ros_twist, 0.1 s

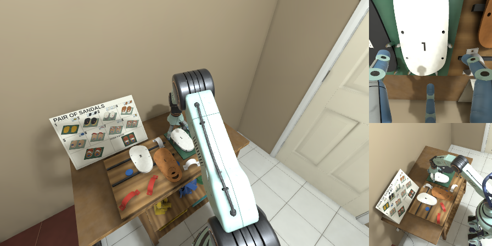R 491 -379 85, 17 -9 -98, 75 66 7, 119, tips 0 -92 142, 65 40 146, -29 17 148. Base. Camera 22 142 737, 46 -61 -65, -80 -60 0

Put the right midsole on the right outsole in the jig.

twist: {linear: {x: 0.082, y: 0.197, z: 0.016}, angular: {x: 0.03, y: 0.01, z: -0.04}}
gripper: {position: 0.111}
thumb: {thumb_x: 0.000, thumb_y: 0.050, thumb_z: 0.015}
index: {index_x: 0.000, index_y: 0.000, index_z: 0.000}
middle: {middle_x: 0.000, middle_y: 0.000, middle_z: -0.011}
cmd_vel: {linear: {x: 0.000, y: 0.000}, angular: {z: 0.00}}
